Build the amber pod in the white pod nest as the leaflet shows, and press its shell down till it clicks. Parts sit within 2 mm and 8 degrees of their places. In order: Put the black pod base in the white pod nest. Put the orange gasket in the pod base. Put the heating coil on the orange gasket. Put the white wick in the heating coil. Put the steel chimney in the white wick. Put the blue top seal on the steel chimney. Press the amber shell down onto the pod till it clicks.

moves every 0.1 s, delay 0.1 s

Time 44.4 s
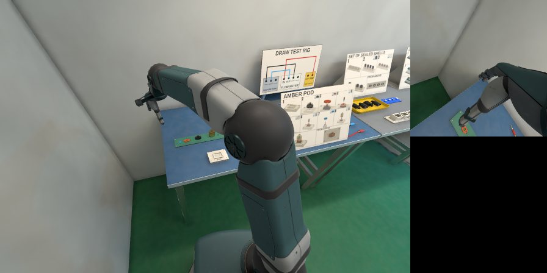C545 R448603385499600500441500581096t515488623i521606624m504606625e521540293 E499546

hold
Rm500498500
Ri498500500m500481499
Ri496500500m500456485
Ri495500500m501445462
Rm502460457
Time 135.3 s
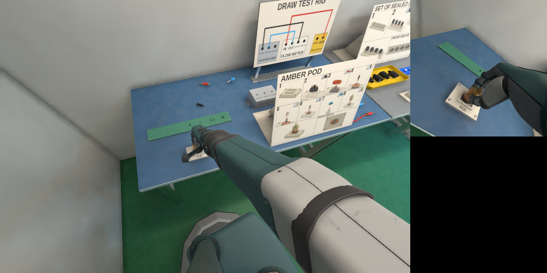C560 R494637320489599497474500597015t515531624i524561626m507562625e538530233 E564560

hold
hold
R500500499501499500500
R500502499502498499500
R500503499
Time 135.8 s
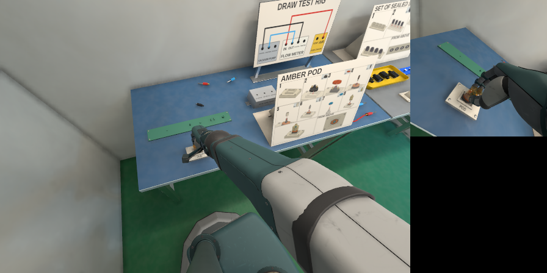C560 R494638320490599498473499596015t515531624i524561626m507562625e538530232 E564560

R500504500
R500505500
R500505499
R500504500
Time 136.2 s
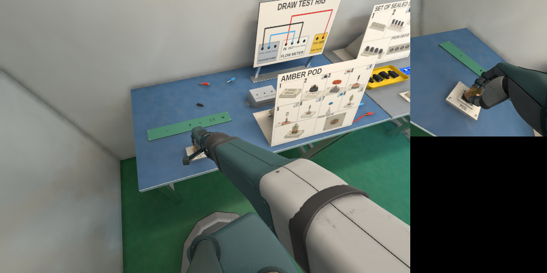C560 R494639320490599498472499596015t515531624i524561625m507562625e538530233 E564560

hold
hold
hold
hold
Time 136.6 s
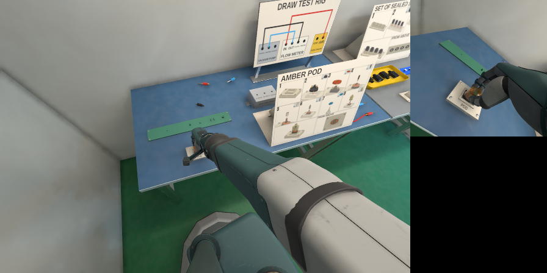C560 R494640320490599498472499596015t515531624i524561625m507562625e537530234 E564560

hold
hold
hold
hold
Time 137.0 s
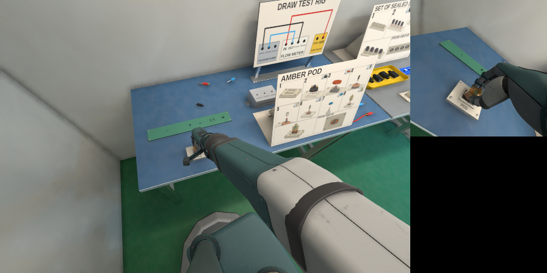C560 R494640320490599498472499596015t515531624i524561625m507562625e537530234 E564560

hold
hold
hold
Rt503519494i498490497m499491497
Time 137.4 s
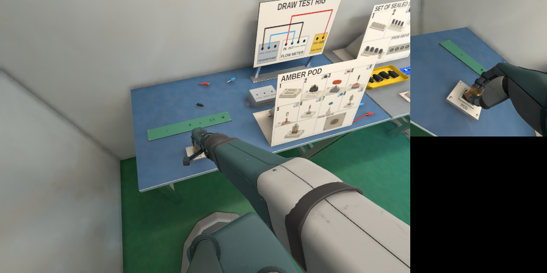C560 R494640320490599498472499596015t515531624i524561625m507562625e537530234 E564560

R500501500t504530487i497484494m499486494
Rt505535484i497482493m499484492
R500503499t504535484i497481492m499484492
R500504499
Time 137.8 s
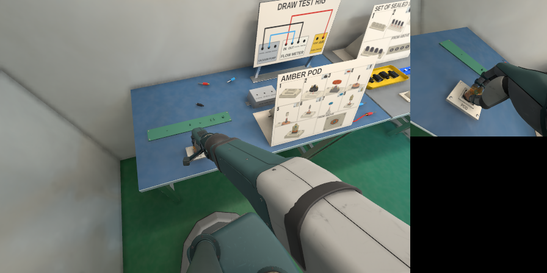C560 R494641320490599498472499596013t516532624i525560625m506561625e537530234 E564560

R500505499500500500500
R500507500
R500508500
R500509499
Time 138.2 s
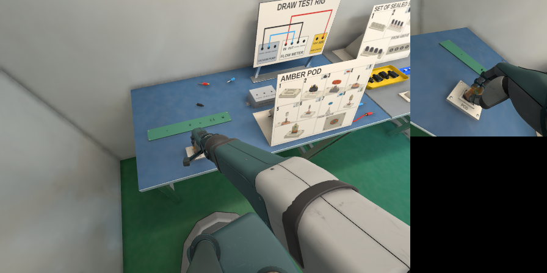C560 R494641321490599499472498596013t516532624i525560625m506560624e537530235 E564560

hold
R500507499
R500505499
R500503499
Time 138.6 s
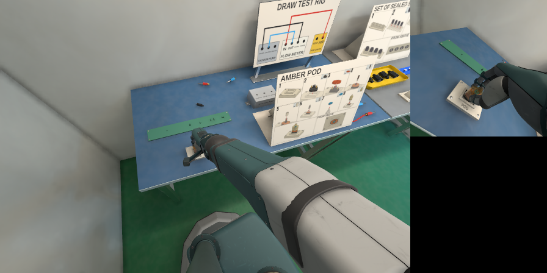C560 R494641320490599499472498596013t516532624i525560625m506560624e537530235 E564560

R500501500
R500499500
R500498499
R500497499
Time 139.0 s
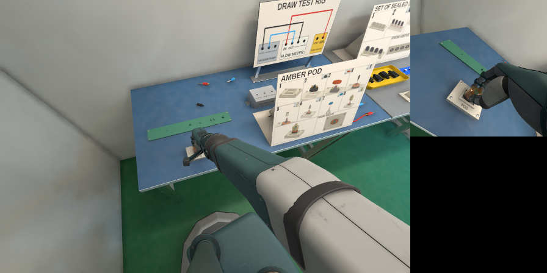C560 R494640320490599498472499596013t516532624i525560625m506561625e537530234 E564560

hold
hold
hold
R500500500
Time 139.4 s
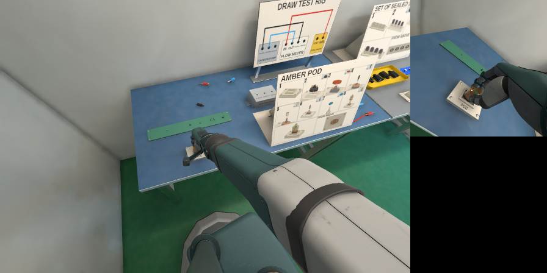C560 R494640320490599498472499596013t516532624i525560625m506561625e537530234 E564560

hold
hold
R501501500
hold
R501501500
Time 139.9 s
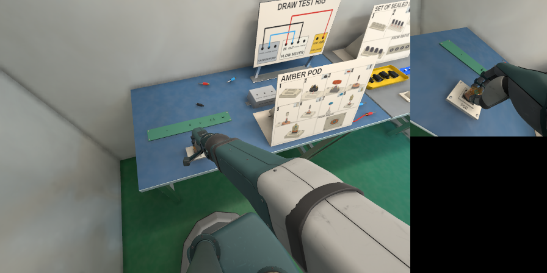C560 R494640320490599498472499596013t516532624i525560625m506561625e537530234 E564560

R500502500
hold
hold
hold
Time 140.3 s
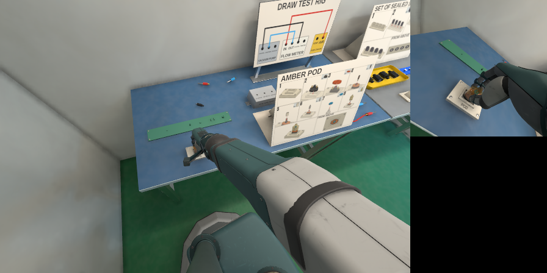C560 R494641320490599498472499596013t516532624i525560625m506561625e537530234 E564560

Rt503531487i496484494m500485493
Rt501515495i498493497m500493497
Rt500499500i500501500m499500500
Rt500498500i500503500m499502500
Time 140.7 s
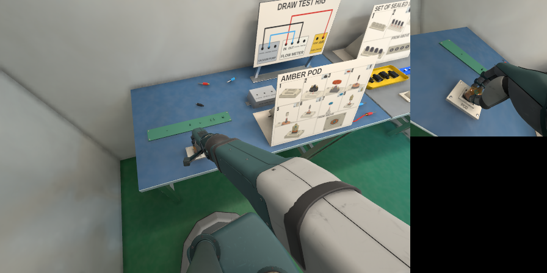C560 R494641320490599498472499596014t516531624i525560625m507561625e537530234 E564560

Rt500496500i500504500m499504500
Rt500488500i500513500m500513500
Rt500486500i499514500m500515500
Rt500491500i499510500m501509500
